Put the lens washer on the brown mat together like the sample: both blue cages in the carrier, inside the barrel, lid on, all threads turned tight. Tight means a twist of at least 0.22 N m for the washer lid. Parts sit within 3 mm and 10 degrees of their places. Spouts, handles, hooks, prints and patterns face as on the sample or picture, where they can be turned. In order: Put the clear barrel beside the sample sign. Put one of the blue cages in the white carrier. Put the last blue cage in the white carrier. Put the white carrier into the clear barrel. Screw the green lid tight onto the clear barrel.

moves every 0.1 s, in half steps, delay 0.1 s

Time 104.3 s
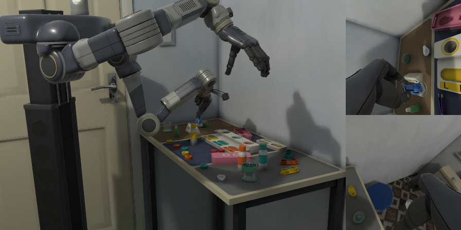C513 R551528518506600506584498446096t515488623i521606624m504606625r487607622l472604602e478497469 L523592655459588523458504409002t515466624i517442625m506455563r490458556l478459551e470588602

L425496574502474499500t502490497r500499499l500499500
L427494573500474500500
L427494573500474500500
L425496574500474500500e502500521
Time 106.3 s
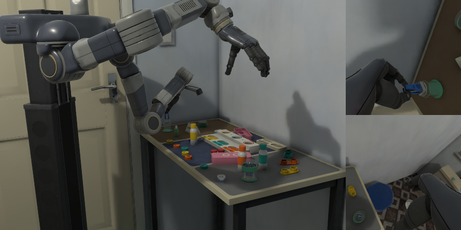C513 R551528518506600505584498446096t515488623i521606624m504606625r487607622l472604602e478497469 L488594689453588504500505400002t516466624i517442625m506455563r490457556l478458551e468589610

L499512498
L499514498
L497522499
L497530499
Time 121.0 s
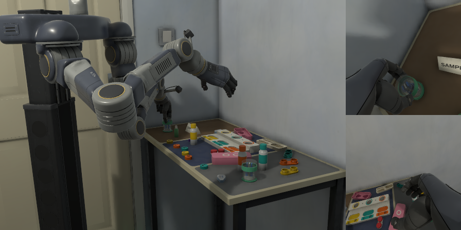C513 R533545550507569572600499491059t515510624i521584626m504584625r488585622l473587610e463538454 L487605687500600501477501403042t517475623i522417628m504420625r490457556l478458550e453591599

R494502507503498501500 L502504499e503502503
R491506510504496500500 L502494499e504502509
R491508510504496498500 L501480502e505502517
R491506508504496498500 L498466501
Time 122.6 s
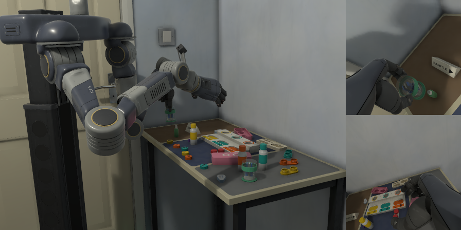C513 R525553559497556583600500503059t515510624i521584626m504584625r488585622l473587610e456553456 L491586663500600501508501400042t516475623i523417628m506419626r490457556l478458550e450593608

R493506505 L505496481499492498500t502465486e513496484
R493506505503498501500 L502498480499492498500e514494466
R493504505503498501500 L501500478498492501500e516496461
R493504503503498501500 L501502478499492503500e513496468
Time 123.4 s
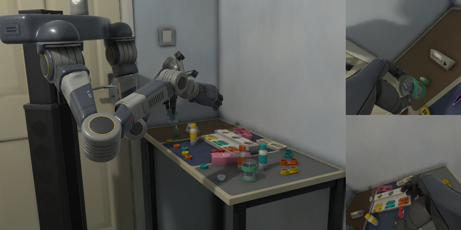C513 R522557562494551586600500507059t515510624i521584626m504584625r488585622l473587610e453558457 L494585649500600500527500404042t516475623i523417628m506419626r490457556l478458550e456590593

R480532515511494500500 L513496409500466500500e512446390
R481536517510494502500 L514496407500464500500t503465486i498510499m500529489e508436392
R481536517510492502500 L514496407498464501500e504426398
R481538517509492501500 L517496408498466501500e503418405
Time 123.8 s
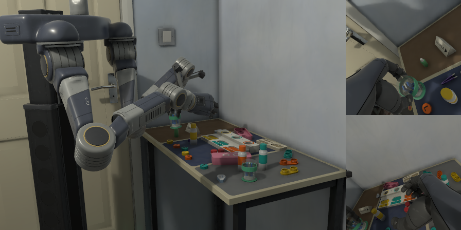C513 R518565565488543589599500513059t515510624i521584626m504584625r488585622l473587610e448564459 L498585628500600500551500414042t517475623i523417628m506420626r490457556l478458550e458579570

R483538516509494501500 L517496408500466500500e501412415
R485540515507494501500 L515496409500464500500e502406423
R484540513507494501500 L515496409500464500500e505400435
R486538513507496501500 L515496413500466500500e506402447
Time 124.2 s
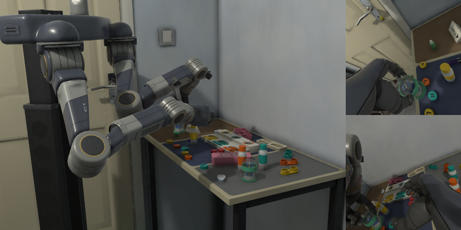C513 R514573569483537591598500518059t515510624i521584626m504584625r488585622l473587610e443569462 L502584607500600500572500431042t518475623i523417628m506420625r490457556l478458550e458559551

R487538514507496501500 L514496420497468499500e507410460
R487536516507494501500 L511498439497474499500e509432475
R487536516505496502500 L508498462500482500500e509452485
R487534514505496502500 L504500483500482500500e513458490
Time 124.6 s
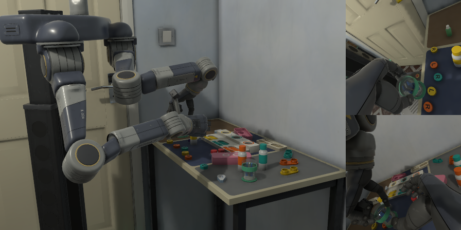C513 R512581572480532593598500522059t515510624i521584626m504584625r488585622l473587610e438576467 L505583591499600500585501448042t518475623i523417628m506420625r490457556l478458550e459541542

R487532514504496500500 L500500496499474498500e526456495
R490526517503498501500 L499500503499450498500e549430498
R491520519501498502500 L499500503499424498500e578400510
R493514518 L499498503498412501500e583388521
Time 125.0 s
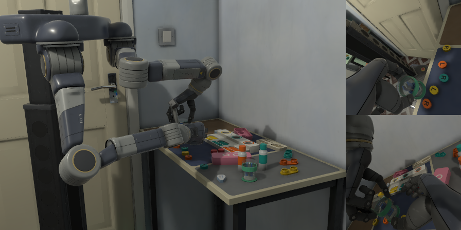C513 R509588575477529593597500524059t515510624i521584626m504584625r488585622l473587610e434580472 L505583590500600500597500476042t518475623i523417628m506420625r490457556l478458550e465529540

R493514520502498499500 L497498503498410501500e581390537
R492512521 L497498503500410500500e572398547
R492508521 L496498502500410500500e559414551
R492506521500500500500 L498498501500410500500
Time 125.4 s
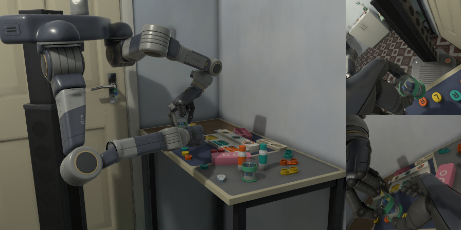C513 R508591579476528593597500525059t515510624i521584626m504584625r488585622l473587610e434582476 L505583590500600499590500544042t518475623i523417628m506420625r490457556l478458550e483505548

R492506521 L498498501500410500500
R492506521 L498498501500410500500
R493506520 L498498501500410500500
R494504518 L496500502500410500500
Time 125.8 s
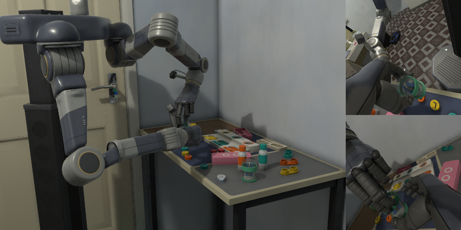C513 R506592584476527593597500525059t515510624i521584626m504584625r488585622l473587610e435583477 L505583590500600499540500591042t518475623i523417628m506420625r490457556l478458550e490497555

R494502516 L498498501500412500500e495492498
R495502513 L498498501500432500500e487506486
R494504511 L498500501500456500500
R497502508 L498500501500478500500
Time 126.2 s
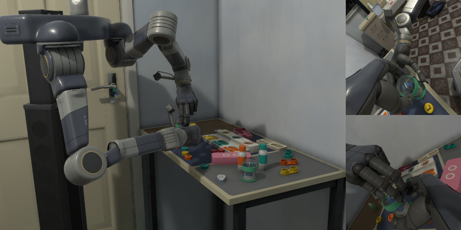C513 R506593587476527593597500525059t515510624i521584626m504584625r488585622l473587610e436583479 L505583590500600500483500599042t518475623i523417628m506420625r490457556l478458550e489495555

hold
hold
hold
L497498499
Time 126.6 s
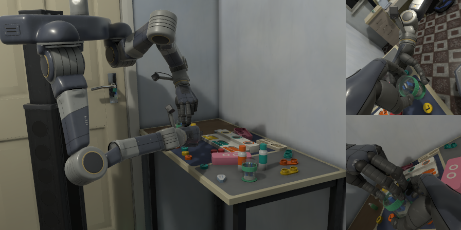C513 R506594588476527593597500525059t515510624i521584626m504584625r488585622l473587610e436584479 L505583590500600500477500597042t518475623i523417628m506420625r490457556l478458550e489495555

hold
R496498500 Lt500465486
R495498498
R497498499
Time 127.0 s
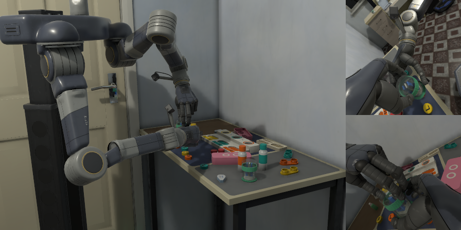C513 R505593587476527593597500525059t515510624i521584626m504584625r488585622l473587610e436584479 L505583590500600500478500597042t518475623i523417628m506420625r490457556l478458550e489494555

hold
hold
hold
hold
Rt500505500i500497500m500497500r500497500l500498500 L498498501e499512492
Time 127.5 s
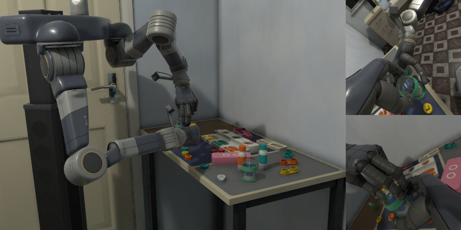C513 R505593587476527593597500525059t515510624i521584626m504584625r488585622l473587610e436584479 L505583590500600500478500598042t518475623i523417628m506420625r490457556l478458550e489494555

Rt500506500i500496500m500495500r500495500l500496500 Le497518488
Rt500506500i500495500r500495500 L498498501
Rt500505500i500495500m500495500r500495500l500497500
Rt500504500i500495500m500495500r500495500l500497500
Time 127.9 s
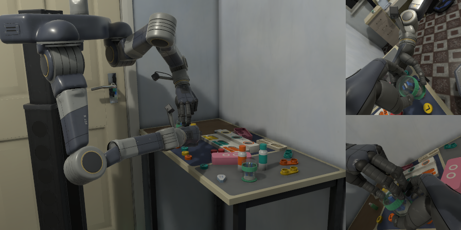C513 R505593587476527593597500525051t515515624i521580626m504580625r488581622l473583610e436583479 L505583590500600500478500597042t518475623i523417628m506420625r490457556l478458550e488497553

Ri500495500r500495500l500497500 L498500501502502499500
Rt500499500i500494500m500496500r500495500l500497500 L498500501502512499500
Ri500494500m500496500r500495500l500497500 L498498501500524500500
Ri500494500m500496500r500495500l500497500 L500498500500540500500
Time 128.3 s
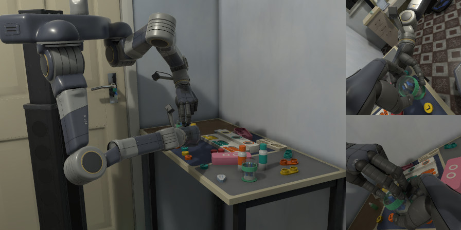C513 R505593587476527593597500525043t515517624i521574626m504575625r488575622l473579610e436583479 L505583590500600500482500598042t518475623i523417628m506420625r490457556l478458550e488497553

Ri500494500m500496500r500495500l500497500 L502500499500554500500e508508503
Ri500500499m500496500r500495500l500497500 L502500499500558500500e507500506
Rm500496500r500495500l500496500 L502500499500560500500e508484514
Rm500496500r500494500 L502498499500560500500
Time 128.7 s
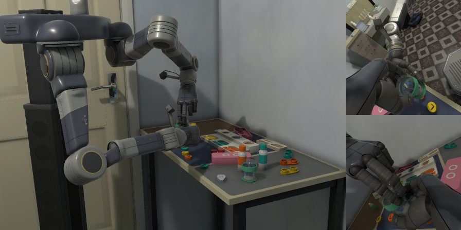C513 R505593587476527593597500525040t515514624i521570626m504570625r488569622l472576610e436583479 L506583590500600500519500598042t518475623i523417628m506420625r490457556l478458550e490498554

Rt500502500m500501500r500499500l500495500 L501498497500558500500
Rt500519497i500492499m500497499r500497499l500494500 L501500497500558500500
Rt502536490i500484496m500493497r500497499 L501500497500560500500
Rt504546483i499477493m500488495r501492498 L501500497500560500500
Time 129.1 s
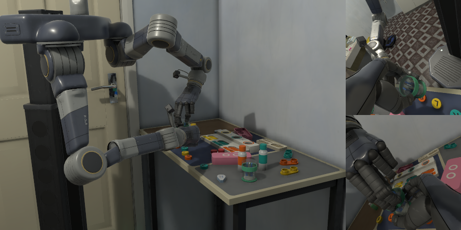C513 R505593587476528593597500525039t516516624i521571625m504569625r487567622l472570610e436583479 L506583589500600500560500580042t518475623i523417628m506420625r490457556l478458550e489498553

Rt504543484m500487495r501492497 L498500496499558498500
Rt504543484i499475492m501485495r501491497l500497500 L498500496499558498500
Rt504543483m501485495 L499500498500558500500
Rr501492498 L499500498502558499500t499465487m499529489
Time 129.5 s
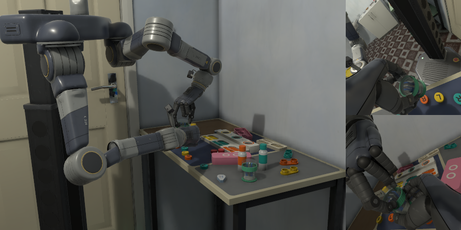C513 R505593587476527593597499525036t515519624i521570625m504569625r487567622l472567610e436584479 L507583588500600499589500545042t518476623i523417628m506420625r490457556l478458550e485500550

Rt505544483 L498500496501560497500
L498500496501560497500
L497500497499558498500e457516477
L497500497499558498500
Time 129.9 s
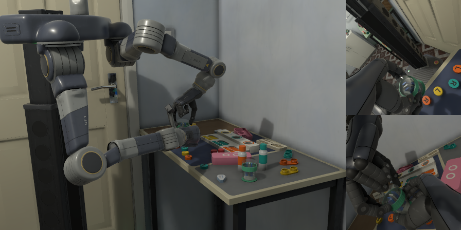C513 R506593587476527593597499525036t515519624i521570625m504569625r487567622l472565610e436584479 L506583587499600500600501500042t518476624i522417628m505421625r490457556l478458550e477502545

L498500496501560497500t498464485i499509500m501528489
L498500496501560497500e443516479
L497500497499560498500e439524478
L497500497499558498500e436520482
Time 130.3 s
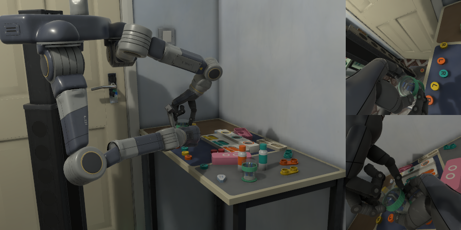C513 R506593587477528593597499525036t514519624i521570625m504569625r487566622l472565610e436584479 L506583587499600500590501456042t518476624i522417628m505421625r490457556l478458550e466505541

L496500500499558498500e433524485
L496500500498550496500
L497500499498538496500e449520493
L499500498499522498500
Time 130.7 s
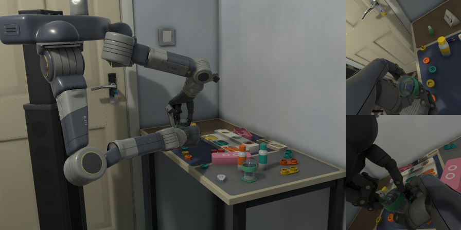C513 R506593587476528593597499525036t514519624i521570625m504569625r487565622l472565610e436584479 L505583587499600500563501423042t518476624i522417628m505420625r490457556l478458550e453509538

hold
hold
Rt507544483
Lt499473491i500507500m500522493
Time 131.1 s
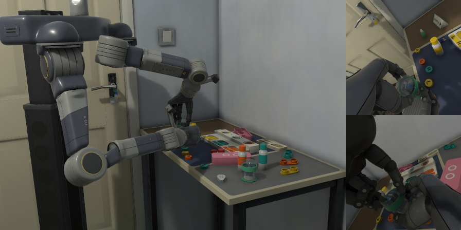C513 R506593587476528593597500525036t515519624i521570625m504569625r487565622l472565610e436584479 L505583586499600501555501417042t517476624i522417628m505420625r490457556l478458550e449512537

L498502501t499490498i500502500m500508499
Lt500501500i500499500m500499500
Lt500502500i500498501m500498500
L498502501t500503500i499498501m500498500
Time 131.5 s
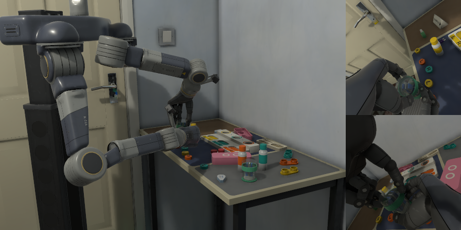C513 R505593587476528593597500525036t516519624i521570625m504569625r487564622l472565610e436584479 L505583587499600501555501416044t517477624i522416628m505419625r490457556l478458550e449512537

R497498503 L497502508t500504499i499497500m500497500
Rt503537487i499478493m500487496r501496499 L495502513497496499500t499513500i500488498m501496501r500502504l500502504
Rt502532491i499481495m500489497 L494500511497488499500t498513500i501483496l500501503
L496500506500472500500i502482496m501499501r500502507l501502506
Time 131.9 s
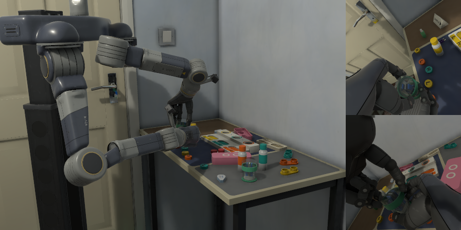C513 R505593587476527593597500525036t517518624i521570625m504568625r487564621l472565610e436584479 L505584588500600500556500417053t517482624i522412629m505415625r490457556l478458551e450511537

Ri499481494 L499500503500440500500i501492498m500501500r500500504l501501502
L498500501500414500500i501501500r500500502l501502503
L498500501500402500500i500505501r500500502l501501503e592482522
L499500503499400498500i500506500r500500502l500500504e592460532
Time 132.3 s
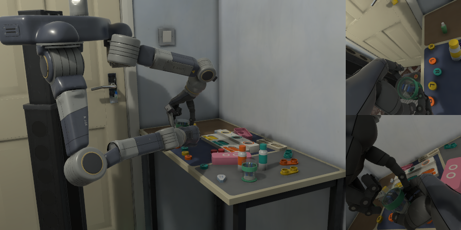C513 R505593587476527593597500525036t517518624i521570625m504568625r487563622l472565610e436584479 L505584588500600500585500448071t516492624i523397625m506414625r490459562l479461556e461511539

Rt501533490 L499498503499400498500i500506500r500500502l500500502e587446541
L496498502498400501500i500506500r500500502l500500501e575448544
L496498502498400501500i500506500e565452546
L498500501500400500500i500506500r500501501
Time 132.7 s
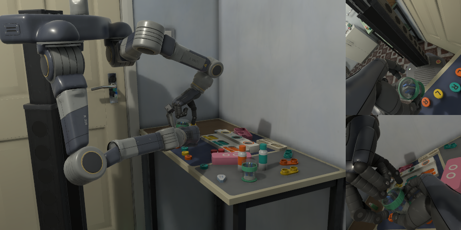C513 R505593587476527593597500525036t517518624i521570625m504568625r487563622l472565610e436583479 L505584588500600500598500522068t515492624i523405626m506414625r490459565l479461559e480501547

L498500501500400500500i500506500
L498498501500400500500i501505500e524490520
Rt500533490 L498498501500400500500
L498498501500404500500e503498501
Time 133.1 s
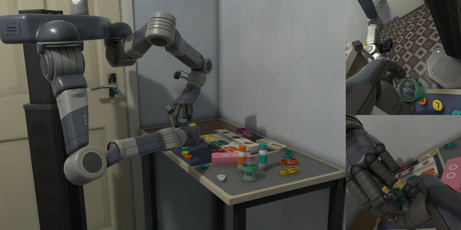C513 R505593587476527593597500525036t517518624i521570625m504568625r487563622l472565610e436583479 L505584588500600500554500584064t515492624i523413626m506414625r490460566l479461559e488496554

L498498501500428500500
L498500501502454499500e492508491
L498500501501478497500
L498500501499494498500
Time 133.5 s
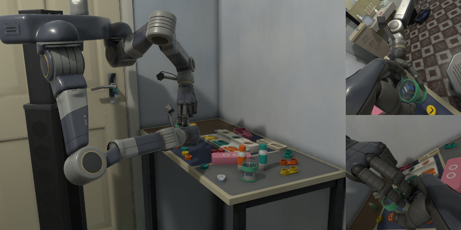C513 R505593587476528593597500525036t516518624i521569625m504568625r487564622l472565610e436583479 L505584588500600500500500600063t515492624i524414626m506414625r490460566l479461559e488496554

hold
hold
hold
L497498499t500495501i500503500m500504500
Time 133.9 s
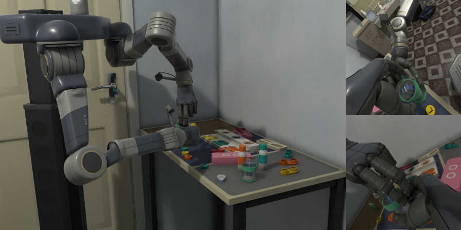C513 R505593587476527593597500525036t516518624i521569625m504568625r487564622l472565610e436583479 L505584588500600500497500600063t515492624i524414626m506414625r490460566l479461559e488496554

L497496499t500494501i500504500m500505500
Lm500505500
Lt499496500i500504500m500505500
Lt499502500i500505500m500505500
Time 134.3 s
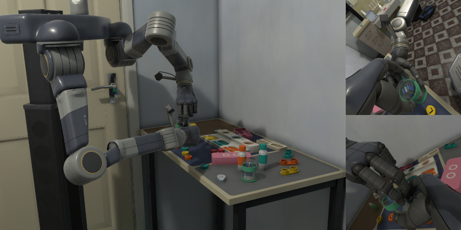C513 R505593587476527593597500525036t516518624i521569625m504568625r487564622l472565610e436583479 L505583588500600500497500600054t516487625i524418626m506419625r490460566l479461559e488496553

Li500505500m501505500
Rt500533490m500489496 L498500501i500506500m501505500
L498500501500502500500i500506500m500505500
L498500501500512500500i500506500m500505500
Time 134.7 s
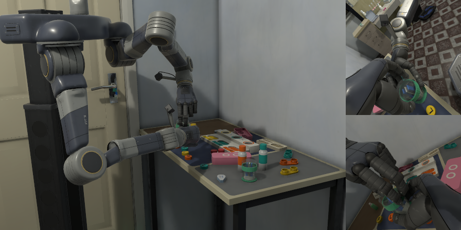C513 R505593587476527593597500525036t515518624i521569625m504568625r487564622l472565610e436583479 L505583588500600500498500600049t515489625i524424626m507425625r490460566l479461559e488496553

L498500501500526500500i500506500m500505500
L499500503500552500500i500501500m500506500
L496500502500578500500t501492499i499505499m500504499e503504501
Rt501535490i499481494 L497500503500590500500t502474495i498513496m499511495r500499498l500499498
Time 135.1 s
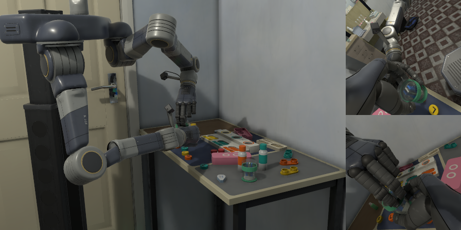C513 R505593588476528593597500525036t515518624i521569625m504568625r487564622l472565610e436583479 L505584588500600500528500596046t515490625i524427626m506430626r490460566l479461559e488497553

Rt502539487i499478493m501487495r501496499 L499500503500592500500t503459488i497522493m499518491r500500497l501500497e489508489
Rt503543484i499476491m501486494r501495499 L499500503502592499500t503456486i497525492m499520491l501499497
Rt503545483i499475491m500485494 L499498503502592499500t503455485i497528492m500523491r500500497l501499497
Rt503544483 L499498503502592499500t503456485i497528491r500500497
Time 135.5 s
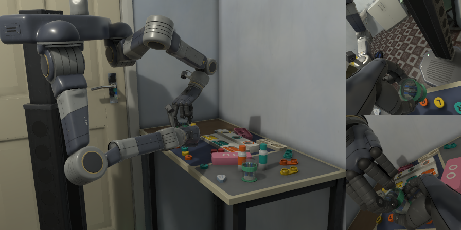C513 R506593587476528593597500525036t515518624i521570625m505569625r487564622l472565610e436583479 L505584588500600499583500555041t516485624i524427625m505431625r490460563l479461556e486498551

Rr501496499 L499500503501592497500l500500498
L502500504501592497500m498523490r500500497l500500498e445520469
L503500503501590497500
L503500501501576497500i497527491r500499497l500499498e441526473
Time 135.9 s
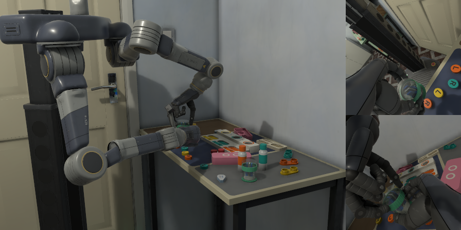C513 R506593587477528593597499524036t515519624i520570625m503569625r487564622l472565610e436583479 L504584588499600499599501488041t514485624i524428626m506430625r490460559l479460554e475502545

L503500501499558498500
L501500502499544498500e459516485
L503500501501536497500r499499499l500499499
L503500501500530496500e467518490
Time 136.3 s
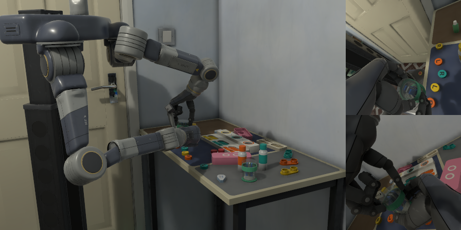C513 R506593587477528593597500524036t516519624i520570625m503569625r487564622l472565610e436583479 L504584588498600500586501449041t517486625i524428626m504432625r490459557l479459552e465506540

L503500501498524496500
L501500502498514496500t499456484m501521491r500499499l500500499
hold
hold
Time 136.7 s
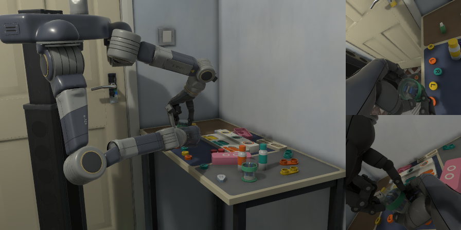C513 R506593587478528593597500524036t516519624i520570625m503569625r487564622l472565610e436583479 L504584588499600499578501437041t518486625i524428626m505432625r490458556l478458551e459508539

L503500503501508497500t498456485
L503500503501514497500
Rt501543483i500473490 L501500502498518496500
L501500502498520496500e479516496
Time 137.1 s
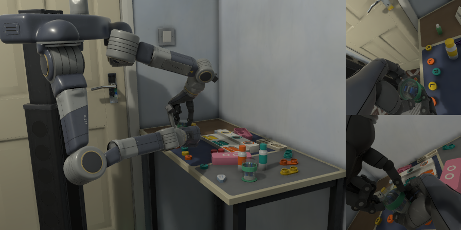C513 R506593587478528593597500523036t516519624i520570625m503569625r487564622l472565610e436583479 L504584588498600500574501432040t517485624i524428626m505432625r490458556l478458551e458508538

Lt498456485
hold
Rt500544483r501499500
hold
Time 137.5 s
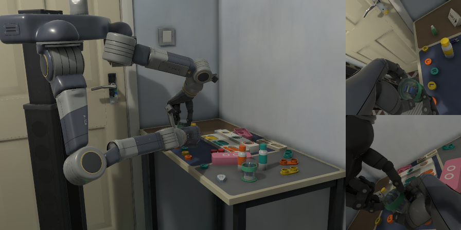C513 R506593587478528594597500523035t516519624i519570625m503568625r487563622l472565610e436583479 L504584588498600500569501428040t516485624i524428626m505432625r490458556l478458551e455510538

R498500501500500500500
hold
Lt497456485
hold
R498500501500500500500
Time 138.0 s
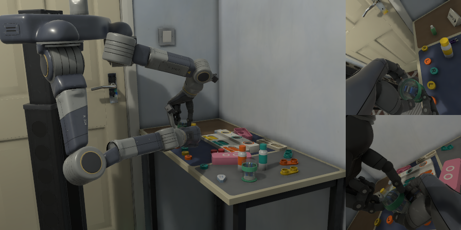C513 R507593586479528594598499522035t515519624i519570625m503568625r487563622l472565610e435583479 L504584588499600500569501428040t516485624i524428626m505432625r490458556l478458551e455510538

hold
hold
hold
Rt500543484i501475491m502486495
Rt499521495i501488497m501493498r501500500 L499498503499494498500
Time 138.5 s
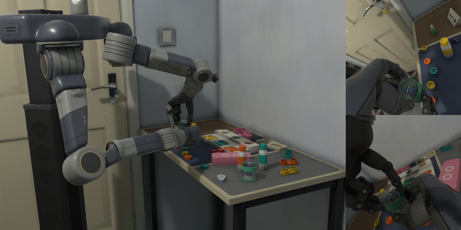C513 R507593586480528594598499521035t515519624i519570625m503568625r487563622l472565610e435583479 L505584588499600500569500428040t515485624i524428626m505432625r490458556l478458551e455510538

Rt500499500i499500500m499500500r500501500 L499498503499488498500
Rt500499500i499502500m499501500r500502500l500502500 L499498503500490500500
R498498501t500498500i499503500m499503500r500503500l500504500
R496494491501492502500t500497499i500504500m500504500r500505500l500505500
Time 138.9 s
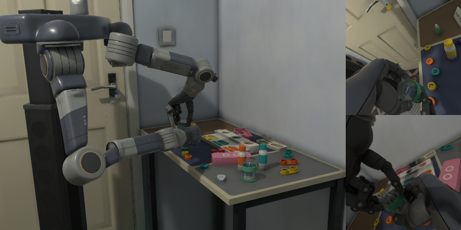C513 R507593586480528594598500521039t515516625i518572625m503570625r487564622l472566610e435583479 L505584589499600500574501433040t509485624i525429626m506431625r490458556l478458551e457510538

R497490477t500493499i501509500m500509500r500514500l500512500 L498498501499502498500
R502484460t500488499i502518499m501517500r500522500l499521500 L494500518t508457486
R508480449t500483500i502524499m501525500r500531498l499524497 L491502539499498498500t512464491i497521494m500519493r500499499
R511484454t500486500i501517500m501519500r501520500l501518496e485498491 L486502565499494498500t514469493i497518494m500516494
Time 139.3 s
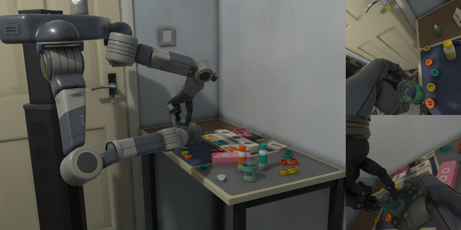C513 R507591579476527593597500524062t515508624i520586625m503583625r487581622l471584610e434582477 L504584591500600500574500433039t503485623i525431626m506431625r490458556l478458551e457510538

R510490467i501506500m500509500r501512499l501509496e485506506 L483502588501492497500
R503496486t500497500r501502500e491506508 L481504602501490497500
R500498496e497502503 L479504605501488497500
Re503502501 L478504605501488497500t507462490i496521493m498516494
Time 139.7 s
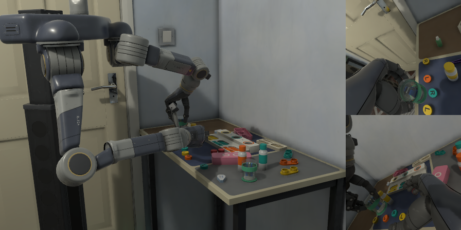C513 R509589573476527593597500525086t515496624i521597625m504597625r488598621l473594607e431583476 L501585610502600499578498438041t512487624i525430626m507432625r490457555l478458551e465511540

L478504605501488497500t507458488i496524492m498518493
Rt500501500 L479502605501486497500t508454485i496526491m498520492
L479502605503484497500
L479504605503484497500
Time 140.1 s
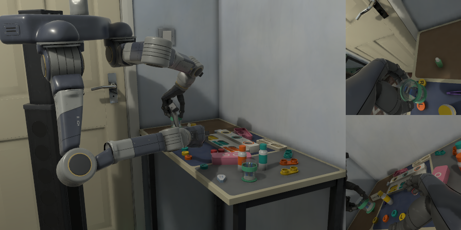C513 R509589573476527593597500525085t515497624i521596625m504597625r488597621l473594607e431583476 L496586634504600500584497447040t513487624i523429626m505433625r490457555l478458551e484514547

L479504605501484497500
L479504605501482497500
L477504603503482497500t504457487i498524492m501516493e576520596
L477504603503484497500t504458488m501515494e565522601
